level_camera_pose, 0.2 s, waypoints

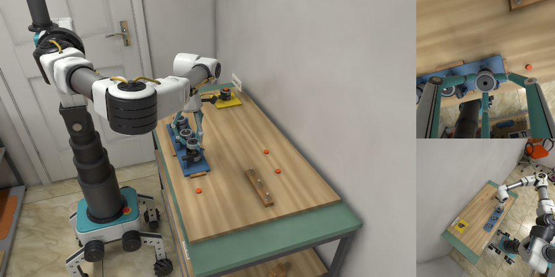R -75 659 894, 0 100 0, -47 0 -88, 44, tips 0 -29 198, 24 14 199, -25 14 199. Base. Camera 782, -2 59 81, 100 3 0
R481665473500600500453500412044t500500500i500500500m500500500 B500500500

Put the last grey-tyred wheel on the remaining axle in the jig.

R481668473500600500453500412029t500515496i480488493m520488494
